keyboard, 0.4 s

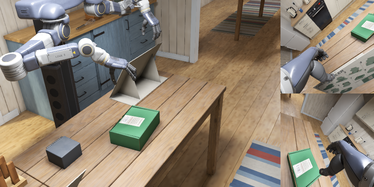R -112 625 1206, 17 98 4, 96 -17 21, 72, tips 15 3 124, 21 91 126, 4 90 126, -13 91 121, -28 92 108. L 18 584 1674, -17 98 9, -78 -19 60, 63, tips 15 -7 124, 21 -86 125, 4 -85 125, -12 -86 122, -28 -88 109. Base. Camera 959, -3 50 86, 100 6 0

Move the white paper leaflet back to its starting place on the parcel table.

R> x1 L> d1 r20 w10 k7 q6 l14 x1
